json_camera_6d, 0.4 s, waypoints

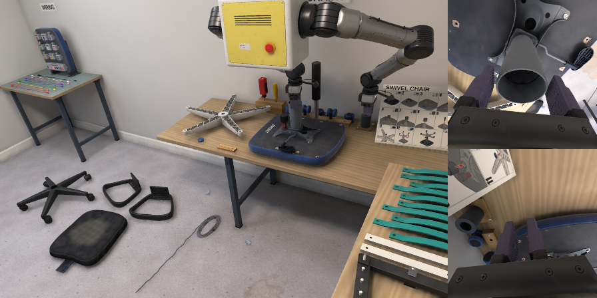R 722 -186 1693, 14 85 51, -54 50 -68, 18. L 369 -239 1746, 12 84 52, -32 53 -78, 78. Base. Camera 1640, -14 -84 -52
{"right": {"position": [0.722, -0.186, 1.693], "rotation": [0.833, 0.183, -0.522, -0.536, 0.500, -0.680], "gripper": 0.018}, "left": {"position": [0.369, -0.239, 1.746], "rotation": [0.938, 0.078, -0.336, -0.325, 0.531, -0.783], "gripper": 0.078}, "base": [0.000, 0.000, 0.000]}

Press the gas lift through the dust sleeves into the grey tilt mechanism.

{"right": {"position": [0.722, -0.186, 1.693], "rotation": [0.833, 0.183, -0.522, -0.536, 0.500, -0.681], "gripper": 0.018}, "left": {"position": [0.386, -0.371, 1.771], "rotation": [0.944, 0.076, -0.320, -0.309, 0.535, -0.786], "gripper": 0.074}, "base": [0.000, 0.000, 0.000]}
